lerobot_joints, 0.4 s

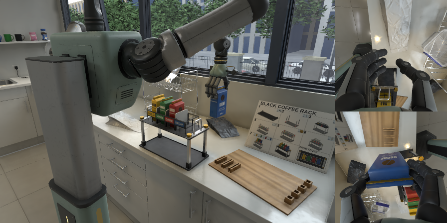R joints 130 44 -127 106 -76 24 -19, 518 -287 385, -1 0 -100, -96 27 1, 79, tips 0 -52 145, 23 44 147, 0 45 147, -23 44 146. L joints 120 48 -134 85 -72 21 -69, 572 411 315, 0 1 -100, 98 -20 -1, 21, tips 0 20 145, 23 -18 146, 0 -18 147, -23 -18 147. Torso joints 871. Base. Camera -452 -660 661, 77 54 -34, 57 -82 -2
{"right_j1.pos": 129.7, "right_j2.pos": 44.5, "right_j3.pos": -126.8, "right_j4.pos": 105.9, "right_j5.pos": -75.8, "right_j6.pos": 24.4, "right_j7.pos": -18.8, "right_grip.pos": 63, "right_thumb_x.pos": 0.0, "right_thumb_y.pos": -52.0, "right_thumb_z.pos": 144.7, "right_index_x.pos": 23.0, "right_index_y.pos": 43.8, "right_index_z.pos": 146.6, "right_middle_x.pos": 0.0, "right_middle_y.pos": 44.5, "right_middle_z.pos": 146.5, "right_ring_x.pos": -23.0, "right_ring_y.pos": 44.4, "right_ring_z.pos": 146.4, "left_j1.pos": 120.3, "left_j2.pos": 48.0, "left_j3.pos": -133.5, "left_j4.pos": 85.0, "left_j5.pos": -72.0, "left_j6.pos": 21.1, "left_j7.pos": -68.6, "left_grip.pos": 17, "left_thumb_x.pos": 0.0, "left_thumb_y.pos": 20.1, "left_thumb_z.pos": 144.9, "left_index_x.pos": 23.0, "left_index_y.pos": -17.6, "left_index_z.pos": 146.3, "left_middle_x.pos": 0.0, "left_middle_y.pos": -18.5, "left_middle_z.pos": 147.1, "left_ring_x.pos": -23.0, "left_ring_y.pos": -18.0, "left_ring_z.pos": 146.6, "t1.pos": 870.7, "forward.pos": 0.0, "left.pos": 0.0, "turn_left.pos": 0.0}

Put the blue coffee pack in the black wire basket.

{"right_j1.pos": 131.2, "right_j2.pos": 37.5, "right_j3.pos": -120.5, "right_j4.pos": 115.9, "right_j5.pos": -72.4, "right_j6.pos": 27.8, "right_j7.pos": -3.4, "right_grip.pos": 51, "right_thumb_x.pos": 0.0, "right_thumb_y.pos": -34.8, "right_thumb_z.pos": 144.2, "right_index_x.pos": 23.0, "right_index_y.pos": 33.6, "right_index_z.pos": 145.9, "right_middle_x.pos": 0.0, "right_middle_y.pos": 31.8, "right_middle_z.pos": 145.6, "right_ring_x.pos": -23.0, "right_ring_y.pos": 33.3, "right_ring_z.pos": 145.6, "left_j1.pos": 120.3, "left_j2.pos": 48.0, "left_j3.pos": -133.5, "left_j4.pos": 85.1, "left_j5.pos": -71.9, "left_j6.pos": 21.0, "left_j7.pos": -68.6, "left_grip.pos": 17, "left_thumb_x.pos": 0.0, "left_thumb_y.pos": 20.7, "left_thumb_z.pos": 144.9, "left_index_x.pos": 23.0, "left_index_y.pos": -17.4, "left_index_z.pos": 146.3, "left_middle_x.pos": 0.0, "left_middle_y.pos": -18.6, "left_middle_z.pos": 147.0, "left_ring_x.pos": -23.0, "left_ring_y.pos": -17.8, "left_ring_z.pos": 146.6, "t1.pos": 871.2, "forward.pos": -0.1, "left.pos": 0.0, "turn_left.pos": 0.0}
